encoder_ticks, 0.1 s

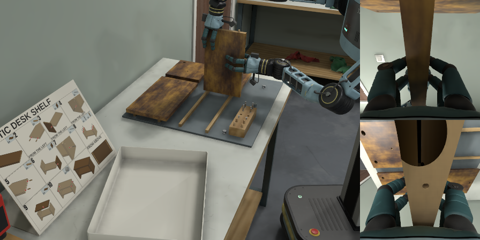R joints 91 24 -85 57 83 -91 -31, 620 -187 237, 10 -3 -99, 44 90 1, 21, tips 18 -19 131, 19 19 131, -19 18 131, -19 -18 131. L joints 33 3 -71 84 -57 -45 -3, 546 -146 183, 91 -42 1, 42 91 0, 8, tips 19 9 130, 19 -15 130, -19 -15 130, -19 9 131. Torso joints 734. Base. Camera 800 1471 869, -3 -86 -52, -100 3 1
3082,2321,1084,2698,2990,1009,1693,21,18,-19,131,19,19,131,-19,18,131,-19,-18,131,2418,2086,1235,3000,1403,1542,2018,8,19,9,130,19,-15,130,-19,-15,130,-19,9,131,734,0,0,2048

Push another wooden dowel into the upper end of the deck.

3086,2315,1083,2687,2988,999,1689,51,18,-37,131,19,38,131,-19,37,131,-19,-37,131,2421,2084,1237,3000,1405,1543,2017,0,19,-22,109,19,32,83,-19,31,91,-19,-33,95,733,0,0,2048
